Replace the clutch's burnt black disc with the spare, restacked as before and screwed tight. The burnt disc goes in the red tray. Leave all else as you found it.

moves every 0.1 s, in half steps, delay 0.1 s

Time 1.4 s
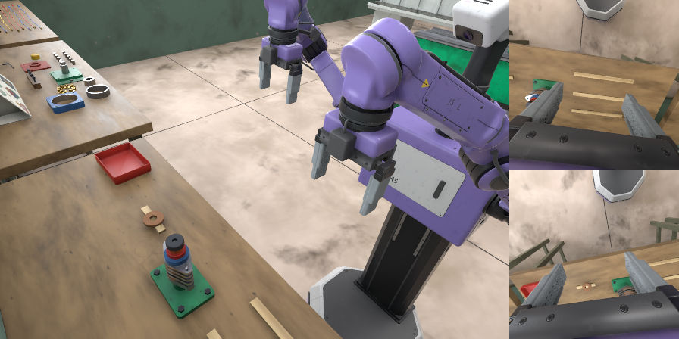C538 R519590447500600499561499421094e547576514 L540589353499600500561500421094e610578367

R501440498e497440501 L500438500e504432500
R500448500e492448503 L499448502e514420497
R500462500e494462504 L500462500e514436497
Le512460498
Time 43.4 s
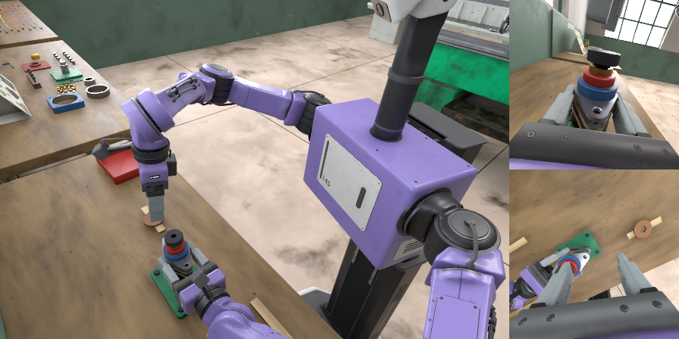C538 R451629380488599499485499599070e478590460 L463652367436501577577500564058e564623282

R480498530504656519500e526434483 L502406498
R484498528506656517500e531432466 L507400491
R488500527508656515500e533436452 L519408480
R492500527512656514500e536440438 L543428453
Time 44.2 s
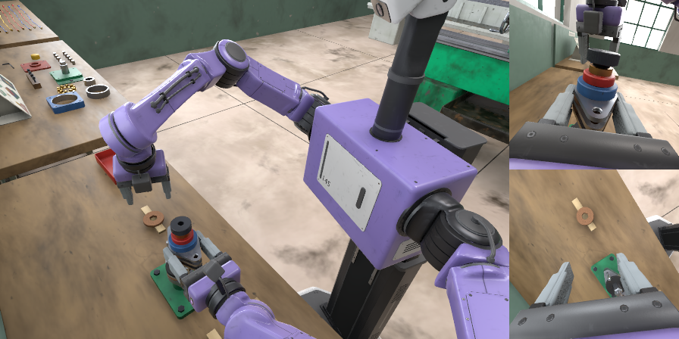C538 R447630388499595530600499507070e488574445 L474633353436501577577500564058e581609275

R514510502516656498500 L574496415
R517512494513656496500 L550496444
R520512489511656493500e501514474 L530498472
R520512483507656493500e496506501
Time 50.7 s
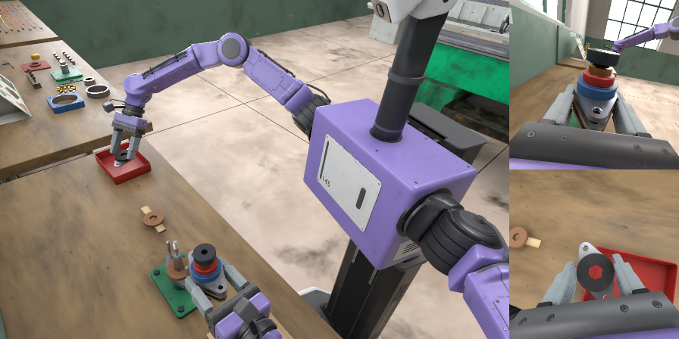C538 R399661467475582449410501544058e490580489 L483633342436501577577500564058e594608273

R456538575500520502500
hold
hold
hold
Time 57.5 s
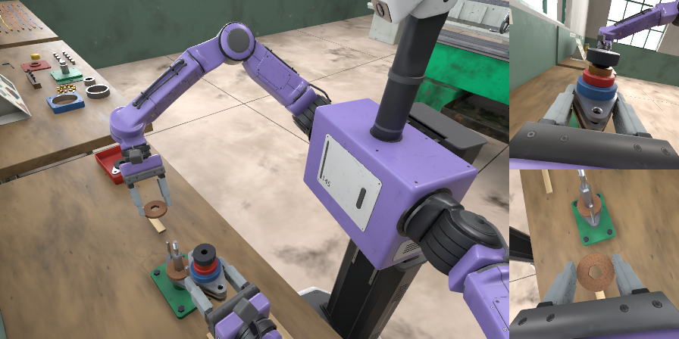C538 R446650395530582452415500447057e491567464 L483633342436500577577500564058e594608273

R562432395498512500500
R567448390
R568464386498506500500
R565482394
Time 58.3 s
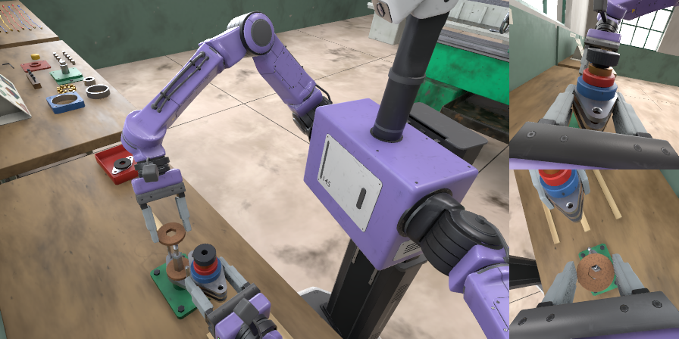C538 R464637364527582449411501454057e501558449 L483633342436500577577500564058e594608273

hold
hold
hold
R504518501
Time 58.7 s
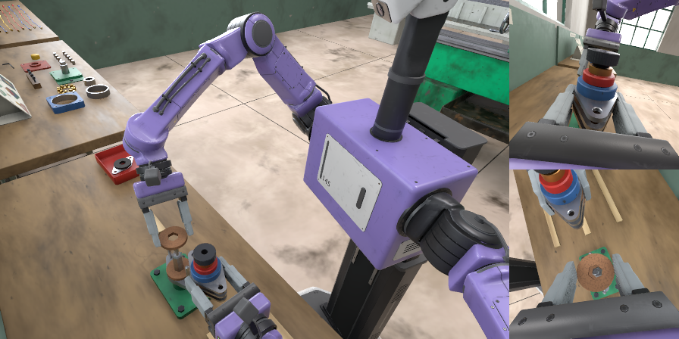C538 R465637363527582449411500454057e501558448 L483633342436500577577500564058e594608273

R504538501500498500500
R504558501
R504566503
R502560502
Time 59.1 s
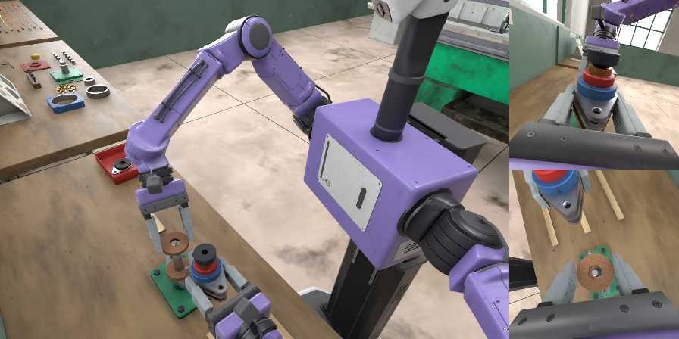C538 R465642363528582449412501453057e499559448 L483633342436500577577500564058e594608273

R502548502
R502536502
R504528503
R504518503
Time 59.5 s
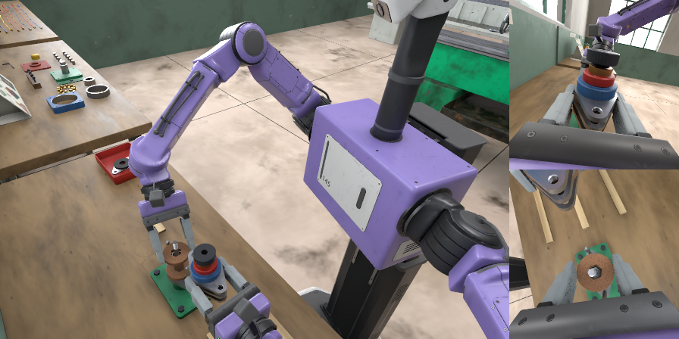C538 R465651363528582450412501453057e496563446 L483633342436500577577500564058e594608273

R502512500
hold
hold
hold
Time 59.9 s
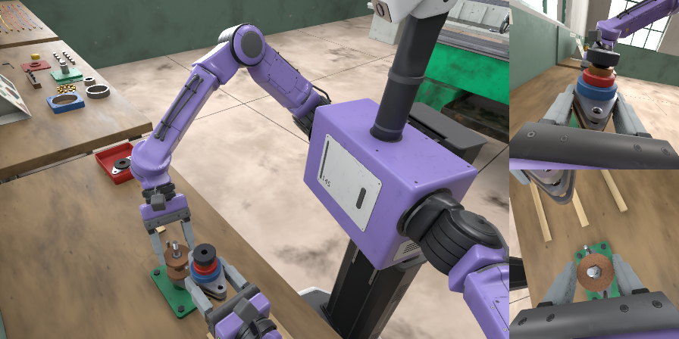C538 R465652363528582449412501453057e496563446 L483633342436500577577500564058e594608273

R502516500
R502536500
R502548500
R502548500
R502534500
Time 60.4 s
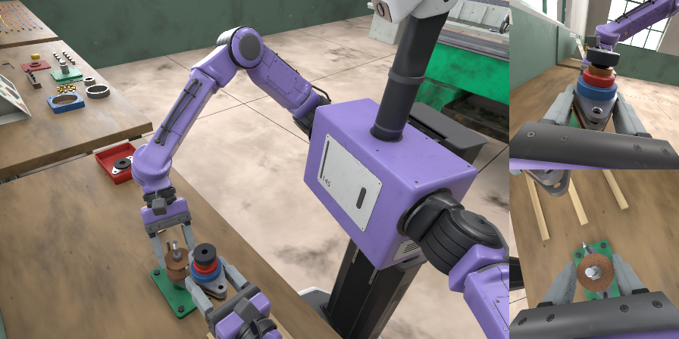C538 R465657363528582450412501453057e494566445 L483633342436500577577500564058e594608273

R502522500500500502524
hold
hold
hold
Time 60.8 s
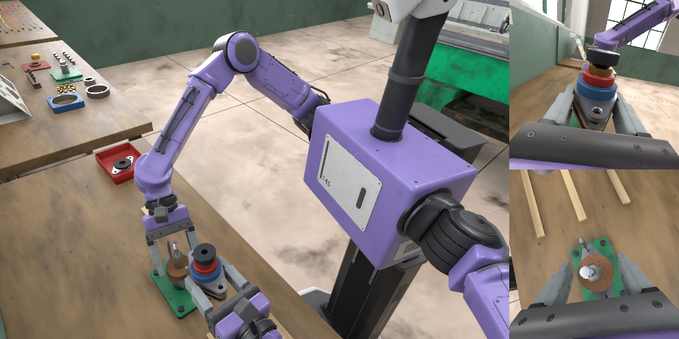C538 R465661363527582449412500453081e493567444 L483633342436500577577500564058e594608273

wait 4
R500498502
hold
hold
R500500502
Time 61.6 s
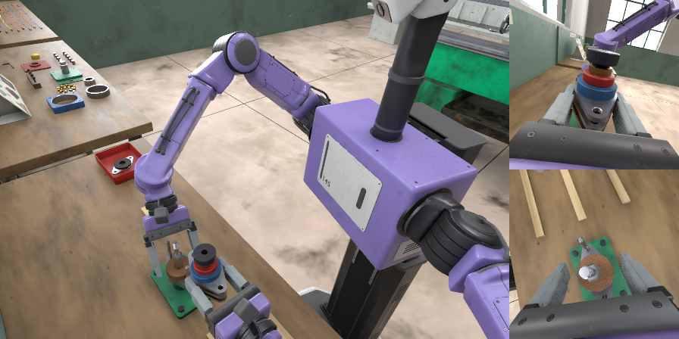C538 R465661363527582449412500453081e493567444 L483633342436500577577500564058e594608273

R502502502
R502502502
R502502502500500500460
R502500502500500500460
R502500502500500500460
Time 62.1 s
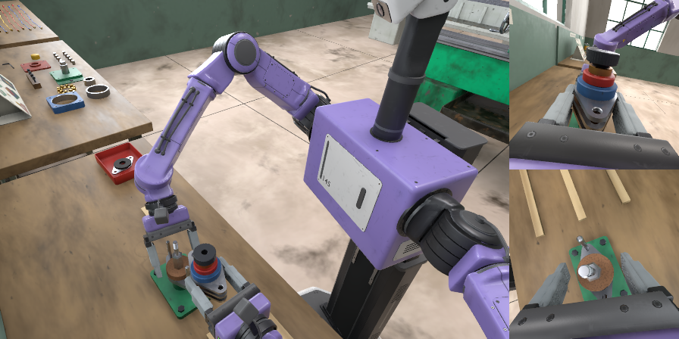C538 R465662363527582450412500453059e493567444 L483633342436500577577500564058e594608273

R502500502500500500490
R502494502500500500490
R502472502500500500490
R500444500
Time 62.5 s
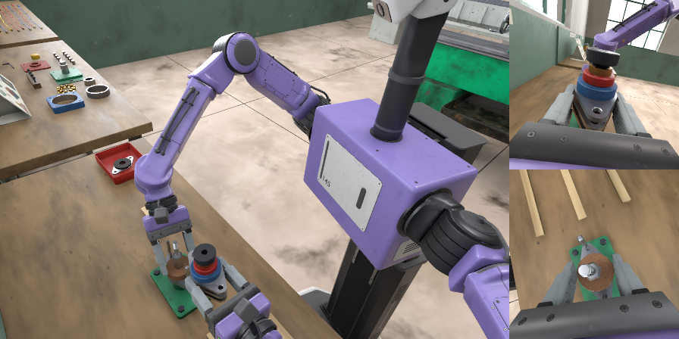C538 R465661363527582450412500453057e493567444 L483633342436500577577500564058e594608273

R500418500
R502402500
R502394502
R499392504
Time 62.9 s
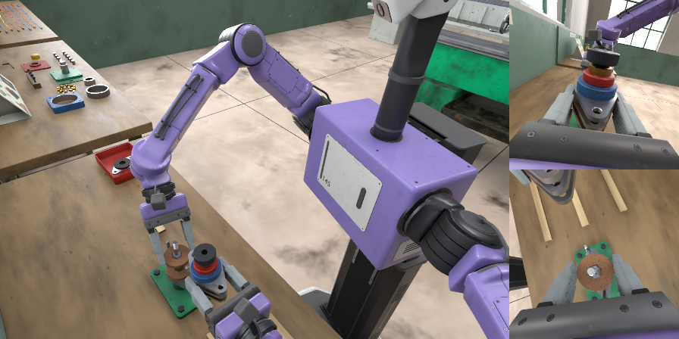C538 R465648363527582450412500453057e498561447 L483633342436500577577500564058e594608273

R491394519500498500500
R479404538500496500500
R460430569500492500500
R447462598500490500500
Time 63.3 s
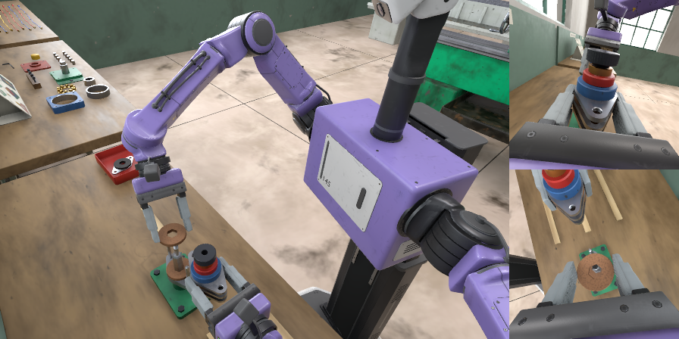C538 R462633367528582450413500451057e501557451 L483633342436500577577500564058e594608273

R436496617500488498500
R431518624500488498500
R434542620500490498500e462538559
R436560615500492500500
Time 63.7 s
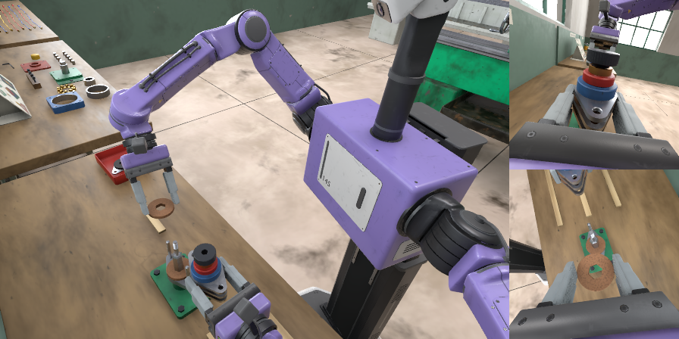C538 R452634385531582451416500446057e497560461 L483633342436500577577500564058e594608273

R444578605500492500500
R447592598
R449602592502494500500
R452608588502494502500
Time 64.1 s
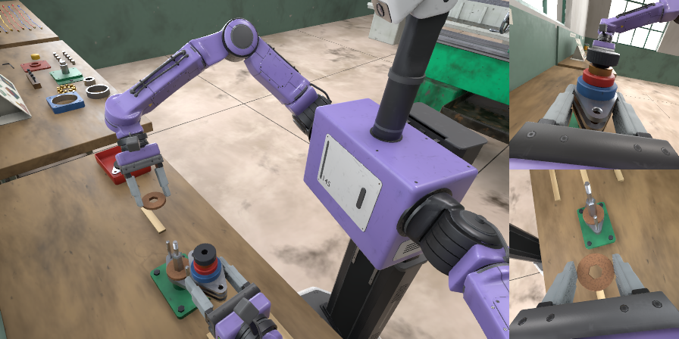C538 R444645399533581452417501444057e492566466 L483633342436500577577500564058e594608273

R455612581502494502500
R460614573500494502500
R473610555
R483600536
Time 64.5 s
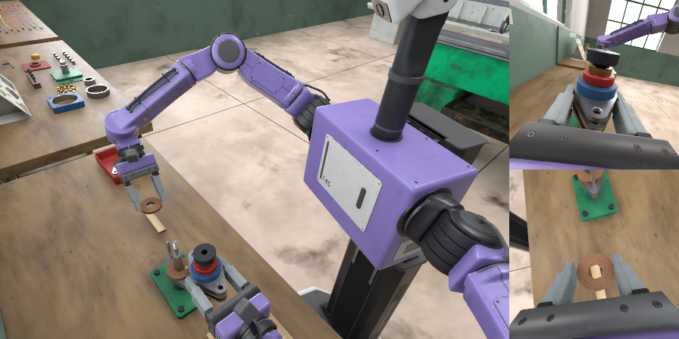C538 R437664412534582454420500441057e484578469 L483633342436500577577500564058e594608273

R493570519
hold
hold
hold
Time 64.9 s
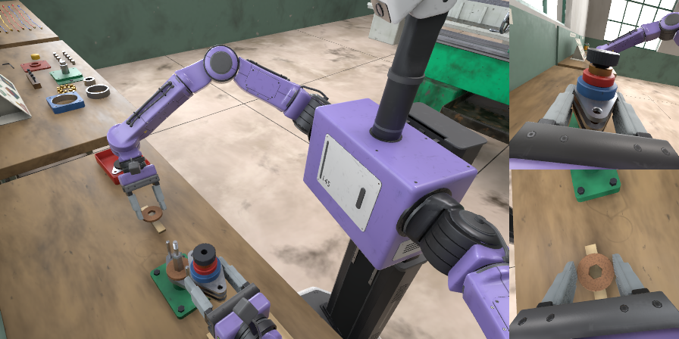C538 R435673414534582454420500440057e482583469 L483633342436500577577500564058e594608273

R502500500
hold
R502500500
R502508500
R504518501
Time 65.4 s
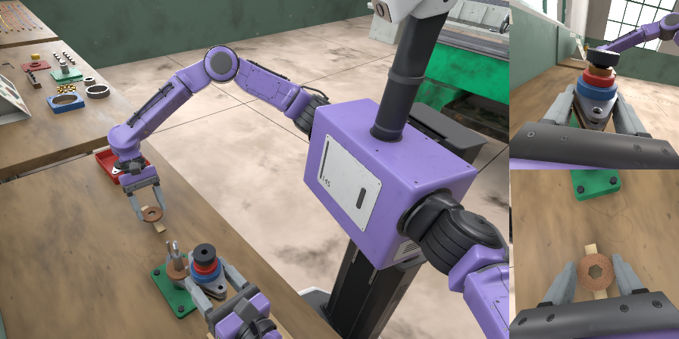C538 R435673414534582454420500440057e482583469 L483633342436500577577500564058e594608273

R504522501
R502522500
R500516500
R502510500500500500521
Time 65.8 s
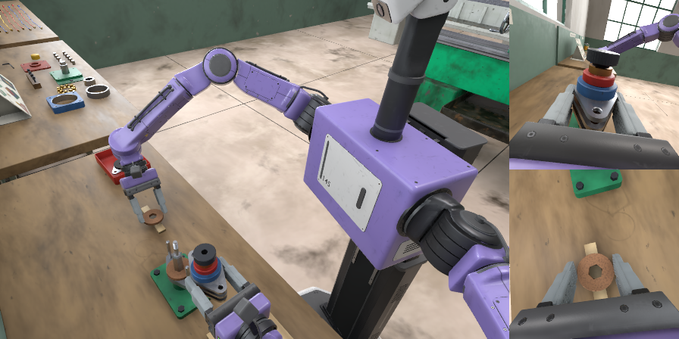C538 R436677414534582454420500440057e481585468 L483633342436500577577500564058e594608273

R502504500
hold
hold
R500496500
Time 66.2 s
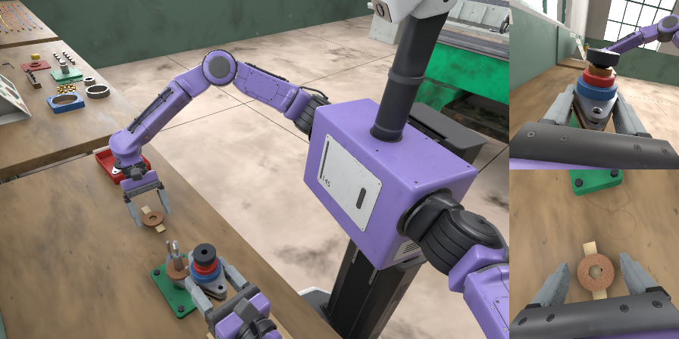C538 R436678414534582454420500440078e481586468 L483633342436500577577500564058e594608273

R500472500
R499444504500502500500
R490418517500512500500
R477408537500524500500
R455426565500544500500
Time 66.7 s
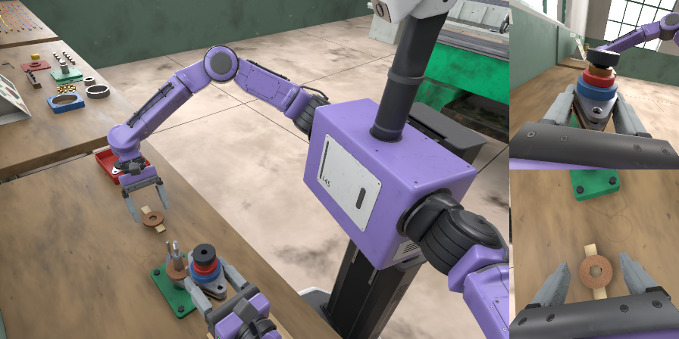C538 R435670415533582453418500443078e483580470 L483633342436500577577500564058e594608273

R436454590500560500500
R421480609500572500500
R416492616500578500500e520498563
R414496618500580500500
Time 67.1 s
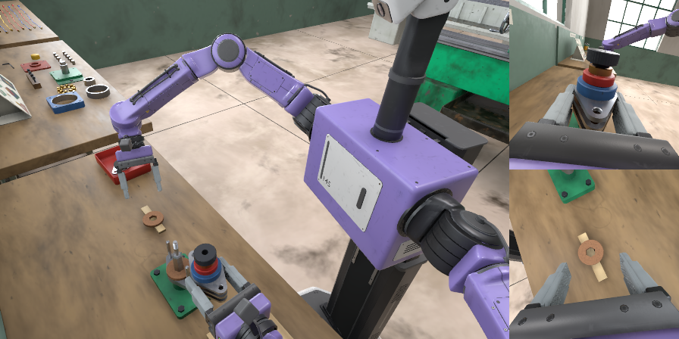C538 R425662428517582445405500470078e487577479 L483633342436500577577500564058e594608273

R413498620500580500500
R413498622500580502500
R413500624500580502500
R415502624502576502500
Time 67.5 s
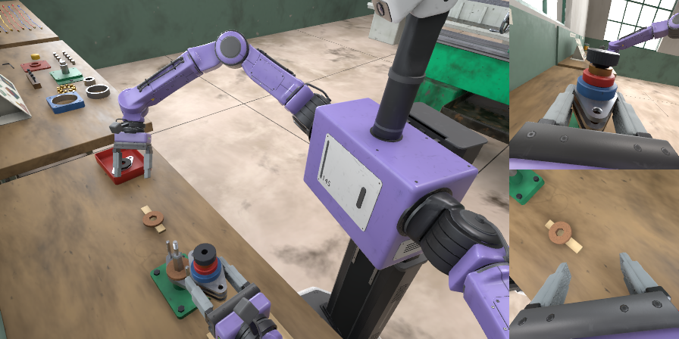C538 R412662446494582443401501512078e490578486 L483633342436500577577500564058e594608273

R417508624502570500500
R419518622502556500500
R424530617500540500500
R434538604500524502500
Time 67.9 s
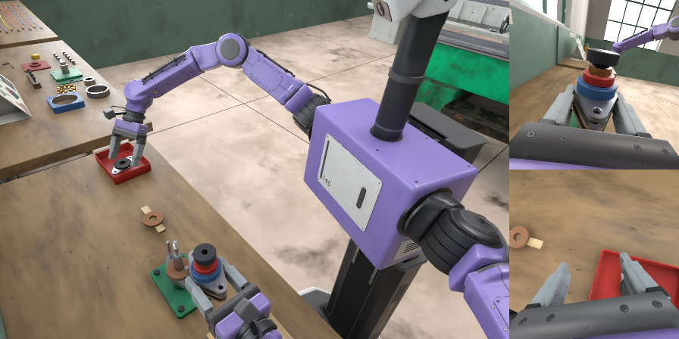C538 R400663463476582448410501544078e489580488 L483633342436500577577500564058e594608273

R446540586
R466530558
R482516532
hold
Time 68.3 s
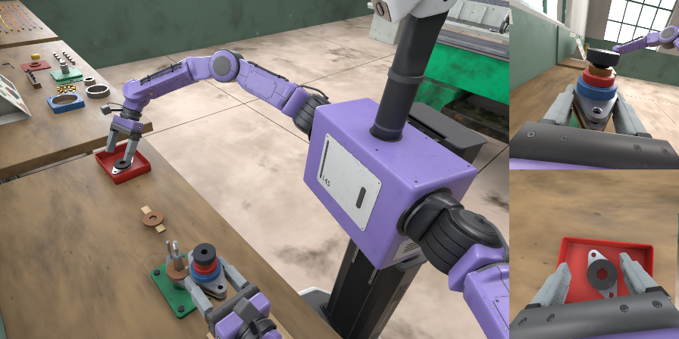C538 R391669478470582451415501553078e484594489 L483633342436500577577500564058e594608273

R499500504
hold
hold
hold
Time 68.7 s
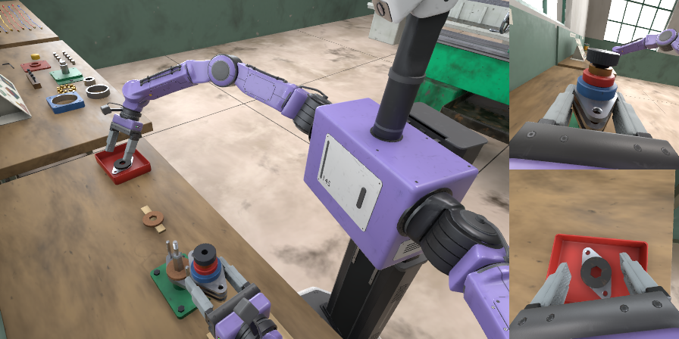C538 R390670478470582451415500553078e484595489 L483633342436500577577500564058e594608273

hold
R502520498500500500497
R504540499
R504554499
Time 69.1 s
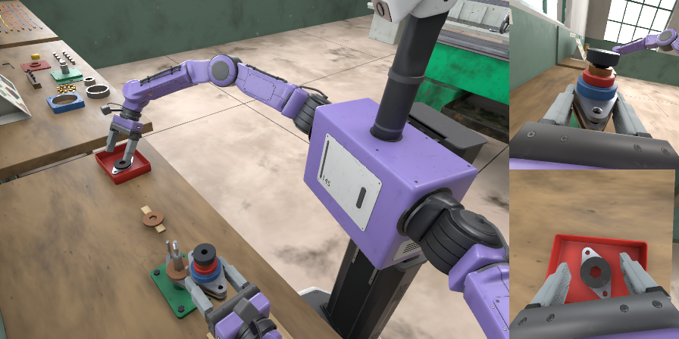C538 R390670479470582451415500553077e484595489 L483633342436500577577500564058e594608273

R502550500
R502536502
R502522500
hold
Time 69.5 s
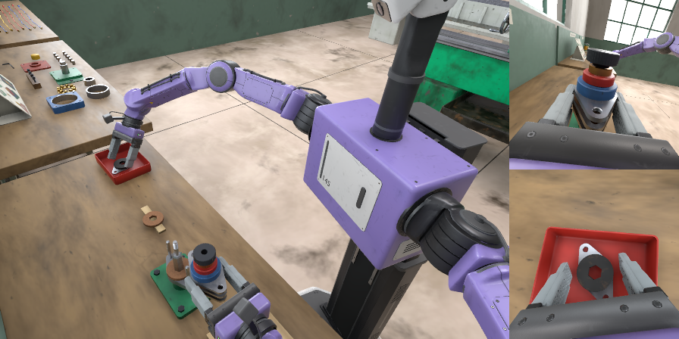C538 R390678478470582451415500553075e482600488 L483633342436500577577500564058e594608273

hold
hold
R502500502500500500460
R502500502500500500460
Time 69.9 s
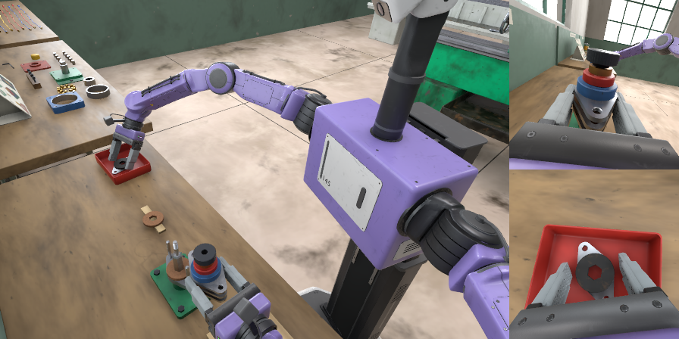C538 R390679478470582451415500553075e482600488 L483633342436500577577500564058e594608273

R502498502500500500460
R502498500500500500490
R502494500500500500490
R502468500500500500490
R502436500
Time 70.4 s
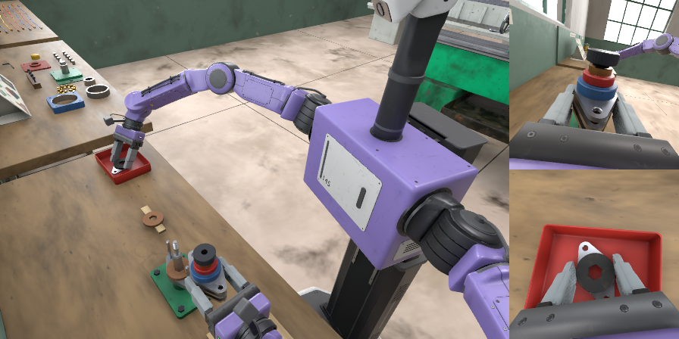C538 R390679478470582451415500553058e482600488 L483633342436500577577500564058e594608273

R507400491500498500500
R517380478500492500500
R537388448500484500500
R557408419500474500500
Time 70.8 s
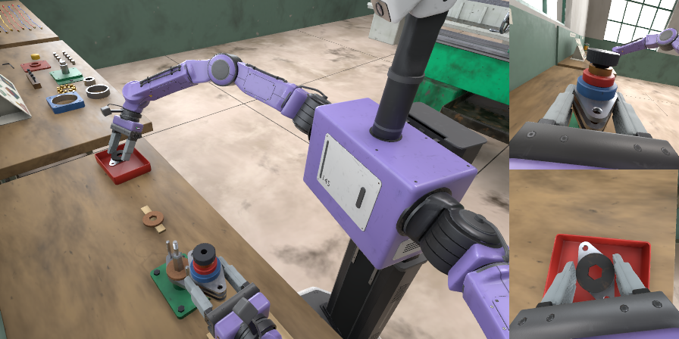C538 R391666476471582451414500551058e486589489 L483633342436500577577500564058e594608273

R573434395500466500500
R581448380500462500500
R585458376500460500500
R586460372500458500500
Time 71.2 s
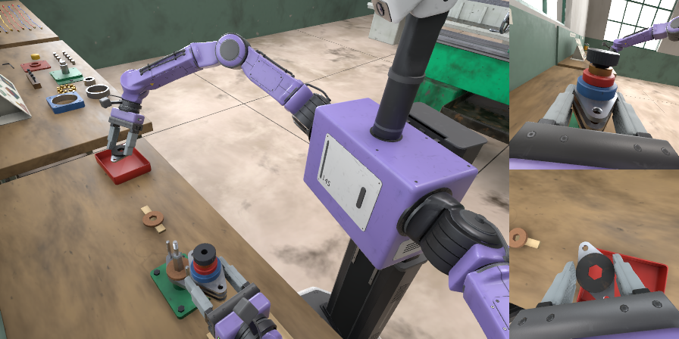C538 R400656463478582447408500539058e490579488 L483633342436500577577500564058e594608273

R587464374500458500500
R588464372500458498500
R588464372498458498500
R588464372498458498500
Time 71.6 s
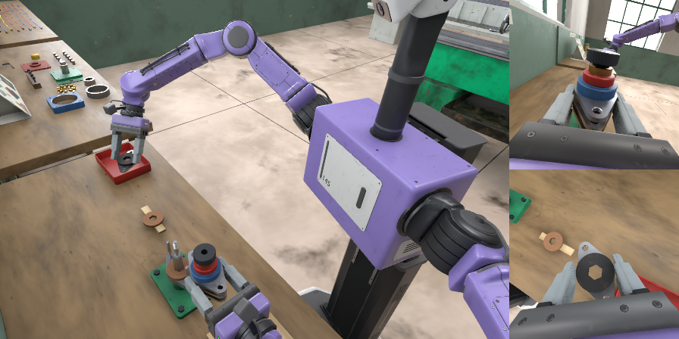C538 R414650441491582444401500516058e495568483 L483633342436500577577500564058e594608273

R587464374498458500500e516470470
R587462374500458500500e514472468
R587462374500458500500
R587462374500460500500
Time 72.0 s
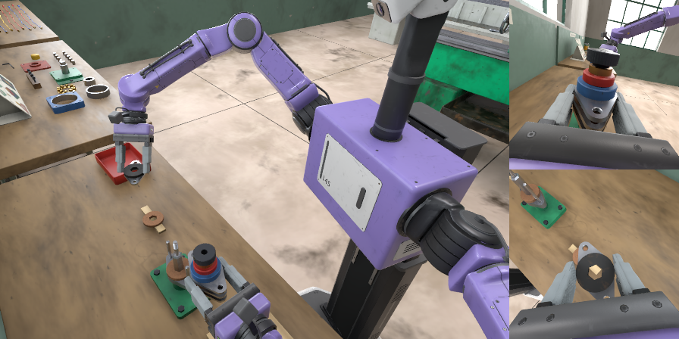C538 R427644422503582443400500494058e497564478 L483633342436500577577500564058e594608273

R585464376498460500500
R585464376498460500500
R585466376498462500500
R585472376500466500500
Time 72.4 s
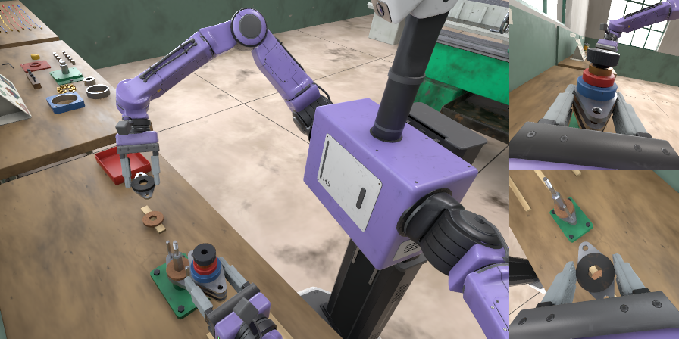C538 R438639405514582445403500476058e498561472 L483633342436500577577500564058e594608273

R585478376500474500500
R585484376500480498500
R583492374
R581498376
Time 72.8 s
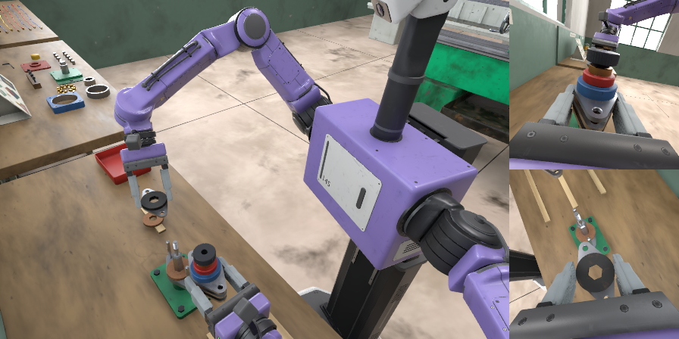C538 R450636386523582448408500460058e499558463 L483633342436500577577500564058e594608273

R574502387498498500500
R564502402
R543502433
hold
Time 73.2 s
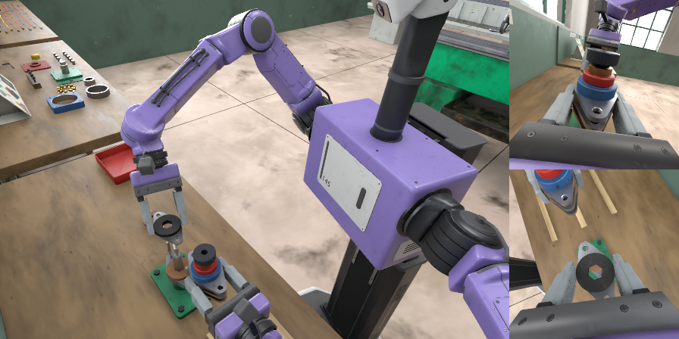C538 R463636366525582448409501458058e502557450 L483633342436500577577500564058e594608273

hold
R504498499
hold
hold
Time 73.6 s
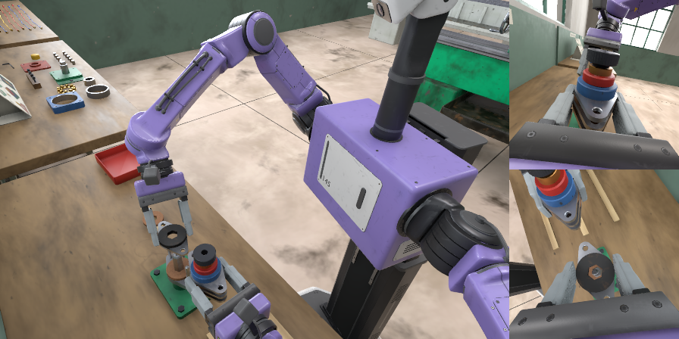C538 R464636363525582448409501458058e502557449 L483633342436500577577500564058e594608273

hold
hold
hold
R502516502500498500500
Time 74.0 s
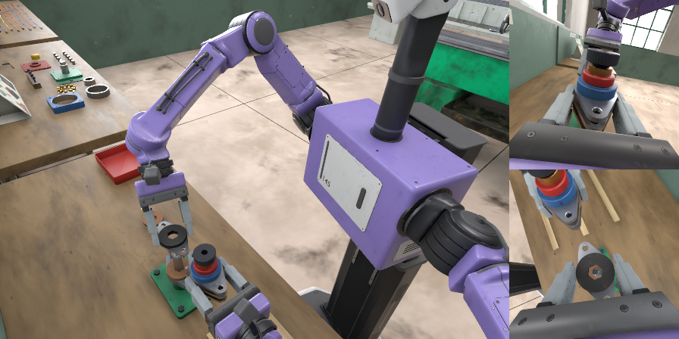C538 R465636363525582448409500458058e502557449 L483633342436500577577500564058e594608273

R504536503
R506556503
R504562503
R504556503
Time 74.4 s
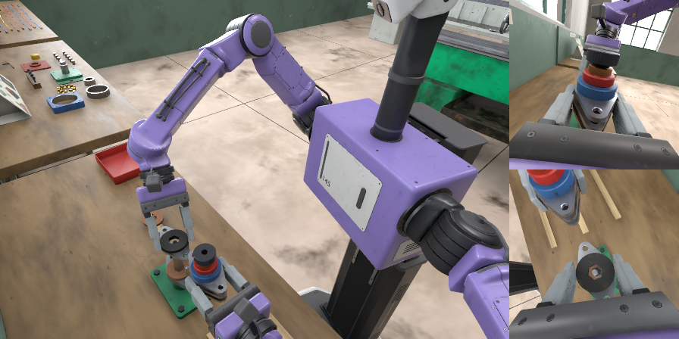C538 R465643363525582448410501457058e499559448 L483633342436500577577500564058e594608273

R502544502
R502534502
R502528502
R502524500
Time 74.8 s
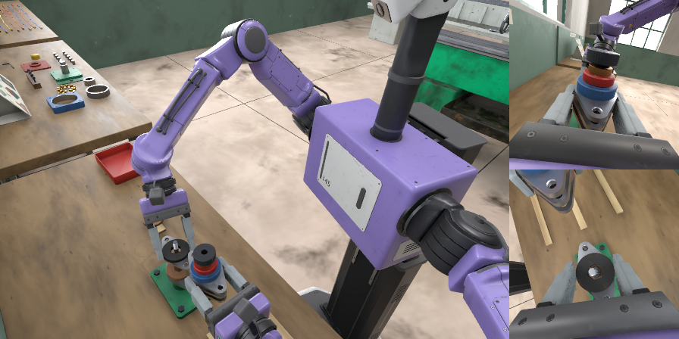C538 R465649363525582448410501457058e498561447 L483633342436500577577500564058e594608273

R502524502
hold
R502508502
hold
